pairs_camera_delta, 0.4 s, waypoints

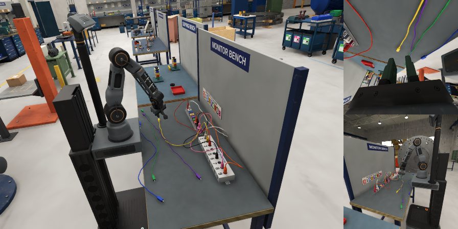R -88 -6 1484, 3 52 85, -75 58 -33, 24. Base. Camera 853, -8 -87 -49

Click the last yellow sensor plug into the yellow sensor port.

position x=-23 y=+11 z=+88 rotation rx=+10.6 ry=+4.0 rz=+23.1 | base forward=+0 left=+0 turn_left=+0.0
